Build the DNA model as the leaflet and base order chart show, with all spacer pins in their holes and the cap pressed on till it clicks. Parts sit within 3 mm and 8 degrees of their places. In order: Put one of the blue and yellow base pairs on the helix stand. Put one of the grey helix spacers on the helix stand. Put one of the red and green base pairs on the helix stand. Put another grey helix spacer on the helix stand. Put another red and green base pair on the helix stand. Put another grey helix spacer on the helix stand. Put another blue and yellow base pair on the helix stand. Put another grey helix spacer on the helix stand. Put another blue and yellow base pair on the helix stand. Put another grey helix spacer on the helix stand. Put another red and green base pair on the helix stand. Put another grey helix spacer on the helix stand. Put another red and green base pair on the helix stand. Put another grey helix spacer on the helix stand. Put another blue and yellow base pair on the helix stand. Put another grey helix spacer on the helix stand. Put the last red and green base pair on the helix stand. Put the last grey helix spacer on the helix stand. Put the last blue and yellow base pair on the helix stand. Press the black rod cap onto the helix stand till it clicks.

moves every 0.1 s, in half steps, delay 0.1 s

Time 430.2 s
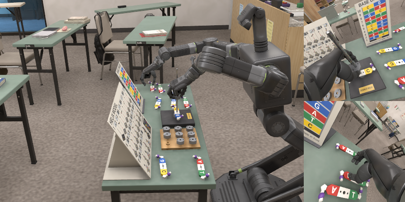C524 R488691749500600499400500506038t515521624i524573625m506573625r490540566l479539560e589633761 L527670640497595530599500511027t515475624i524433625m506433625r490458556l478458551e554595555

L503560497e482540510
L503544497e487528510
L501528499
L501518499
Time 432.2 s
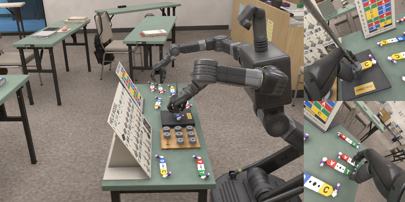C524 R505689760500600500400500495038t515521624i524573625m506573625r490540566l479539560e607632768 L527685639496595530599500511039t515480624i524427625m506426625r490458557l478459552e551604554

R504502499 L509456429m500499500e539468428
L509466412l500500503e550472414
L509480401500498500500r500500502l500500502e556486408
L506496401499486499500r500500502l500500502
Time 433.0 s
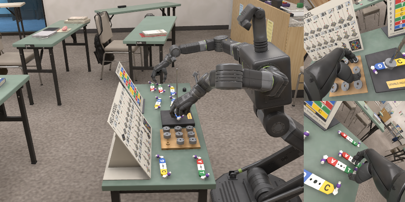C524 R506691761500600500400500495038t515521624i524573626m506573625r490540566l479539560e607632768 L528678606492595530596500526044t515483624i524424625m506423625r490459566l478460559e568602526

L498510401500466500500
R501496499 L499510417500468500500
L500510435499470499500e526524472
L499514448497478500500e521534476
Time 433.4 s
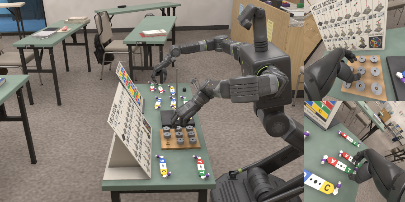C524 R506690761500600500400500495038t515521624i524573625m506573625r490540566l479539560e607632768 L527681584484595527586499551044t515483624i524424625m506423625r490459566l478460559e579610512

L499520453499488501500
L499522465
L500522480500498500500
L501514493
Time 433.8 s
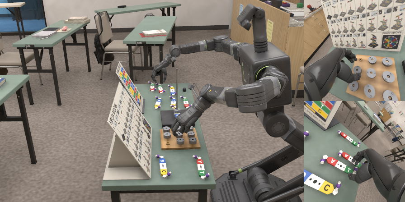C524 R506690761500600500400500495038t515521624i524573625m506573625r490540566l479539560e607632768 L526685576482595526582500558044t515483624i524424625m506423625r490459566l478460559e583616508

hold
hold
hold
R501504499500498500500
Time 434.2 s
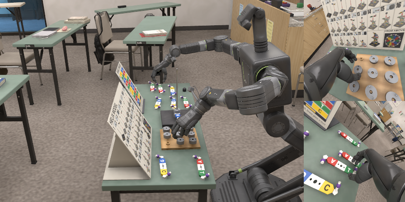C524 R506691761500600500400500495038t515521624i524573625m506573625r490540566l479539560e607632768 L526686576482595525581500558044t515483624i524424625m506423625r490459566l478460559e583616508

R501516499
R501526499
R501530499
R501528499
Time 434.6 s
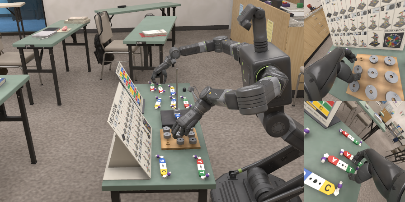C524 R506695761500600500400500494038t515521624i524573625m506573625r490540566l479539560e607633768 L526686576482595525581500558044t515483624i524424625m506423625r490459566l478460559e583616508

R501522499t500503500i500497500m500497500
R503516497t500505500i500495500m500495500
R503512497i500495500
Rt500504500i500495500m500495500
